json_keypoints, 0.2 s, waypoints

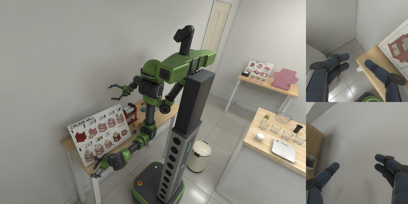R 496 195 325, 63 76 -18, 37 -9 93, 77, tips 0 -48 146, 12 47 147, -12 46 147. L 170 592 46, 41 50 -77, 78 -63 0, 32, tips 0 25 145, 12 -24 146, -12 -24 147. Base. Camera -421 886 981, 49 -69 -53, -76 -64 11
{"right": {"points": [420.3, 104.5, 346.3, 478.1, 199.3, 279.8, 513.8, 191.0, 369.6], "thumb": [0.0, -47.5, 145.5], "index": [11.5, 46.8, 146.6], "middle": [-11.5, 46.5, 146.8]}, "left": {"points": [121.7, 532.7, 137.7, 190.7, 575.9, 45.7, 150.2, 608.9, 45.7], "thumb": [0.0, 25.3, 145.4], "index": [11.5, -24.2, 146.3], "middle": [-11.5, -23.9, 146.6]}, "base": [0.0, 0.0, 0.000]}

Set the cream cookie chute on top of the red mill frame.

{"right": {"points": [424.6, 119.6, 346.7, 486.9, 210.1, 278.2, 542.9, 172.3, 348.3], "thumb": [0.0, -48.3, 145.5], "index": [11.5, 46.8, 147.3]}, "left": {"points": [122.1, 531.2, 138.1, 190.5, 575.0, 46.0, 150.2, 608.0, 46.5], "thumb": [0.0, 25.1, 145.3], "index": [11.5, -24.7, 146.2], "middle": [-11.5, -23.7, 146.6]}, "base": [0.0, -0.3, 0.001]}
